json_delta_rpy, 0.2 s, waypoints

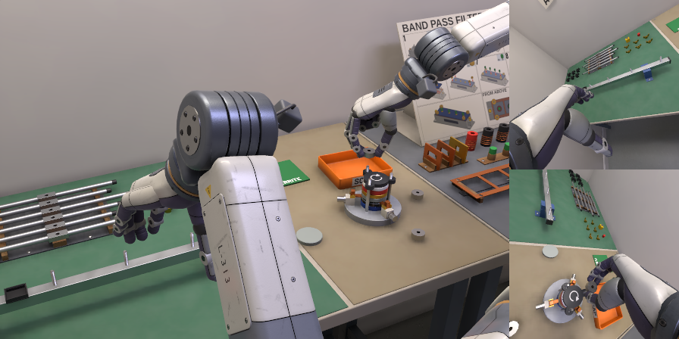R 529 -90 131, 0 0 -100, 87 49 0, 17, tips 14 30 124, 24 62 125, 7 62 125, -10 43 56, -22 42 51. L 438 445 242, 0 0 -100, -100 0 0, 96, tips 15 12 123, 21 -106 124, 4 -106 125, -13 -107 122, -28 -104 102. Base. Camera -8 771 665, 61 -62 -50, -72 -70 -1

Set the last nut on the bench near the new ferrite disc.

{"right": {"position": {"x": -30.7, "y": 80.3, "z": -35.2}, "rotation": {"roll": -0.2, "pitch": 0.1, "yaw": -34.7}, "grip": 0.02, "thumb": {"thumb_x": 2.0, "thumb_y": 11.0, "thumb_z": -3.0}, "index": {"index_x": -1.0, "index_y": -5.0, "index_z": -2.0}, "middle": {"middle_x": -1.0, "middle_y": -6.0, "middle_z": -3.0}, "ring": {"ring_x": -0.1, "ring_y": 0.2, "ring_z": -0.1}, "little": {"little_x": 0.7, "little_y": -0.8, "little_z": 0.8}}, "left": {"position": {"x": 0.4, "y": 1.0, "z": -0.7}}, "base": {"forward": -0.1, "left": -0.1, "turn_left": 0.0}}
